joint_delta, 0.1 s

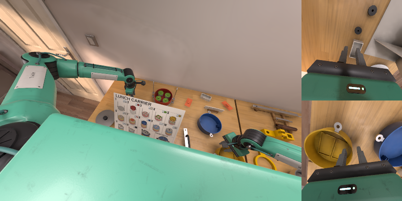R joints 65 81 -111 126 -124 57 113, 327 -399 60, 0 0 -100, 84 54 0, 32. L joints 79 49 -110 102 76 -65 -28, 538 266 91, -1 0 -100, -100 -7 1, 25. Torso joints 841. Base. Camera 123 16 739, 52 13 -84, 25 -97 0

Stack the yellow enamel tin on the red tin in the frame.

R513482461481484476515500 L481516489490480527456500 B500500500
